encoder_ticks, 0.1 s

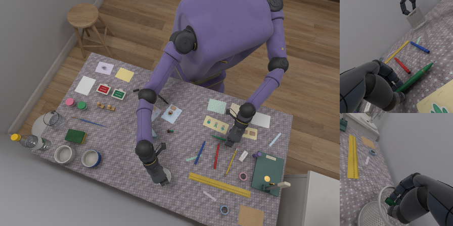R joints 60 55 -7 65 60 -70 -18, 644 -601 95, 14 0 -99, 99 0 14, 8, tips 17 27 106, 26 51 107, 7 51 107. L joints 91 -14 -88 54 50 -43 35, 624 -210 17, 14 -14 -98, -69 70 -19, 7, tips 17 -29 105, 26 -51 107, 7 -51 107. Torso joints 174. Camera 672 -563 1008, -31 13 -94, 42 91 -1
2729,2679,1964,2783,2733,1252,1843,8,17,27,106,26,51,107,7,51,107,3081,1889,1045,2659,2621,1560,2442,7,17,-29,105,26,-51,107,7,-51,107,174

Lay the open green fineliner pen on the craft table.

2728,2680,1964,2783,2734,1252,1843,16,17,23,106,26,56,107,7,56,107,3080,1889,1045,2659,2620,1560,2442,15,17,-24,105,26,-56,107,7,-56,107,174
